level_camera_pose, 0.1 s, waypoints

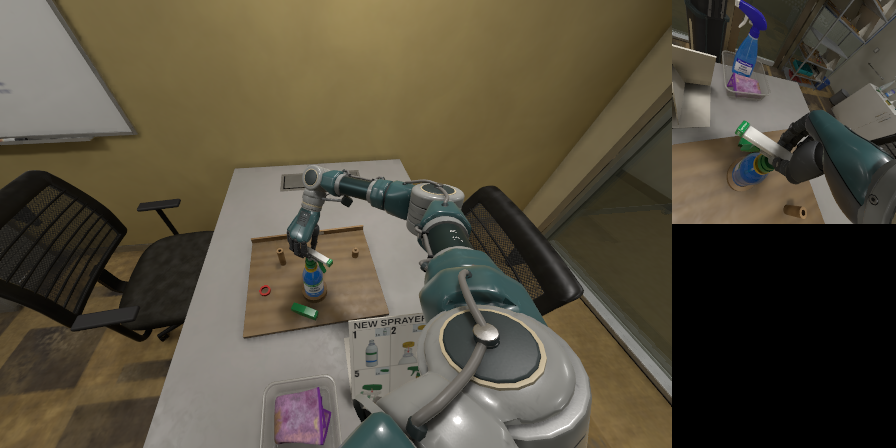R -81 591 435, 5 100 -5, -52 -2 -85, 13, tips 15 32 124, 20 60 125, 5 60 125, -13 59 121, -28 56 109. Base. Head -39 47. Camera 872, 0 73 68, 100 0 0
R480648359505600495448498415013t500500500i500500500m500500500r500500500l500500500 B500500500 E500500

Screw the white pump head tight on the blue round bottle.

R480649359505600493446497416000t501531487i500480491m500491496r501494498l500501500 B499500499 E504501
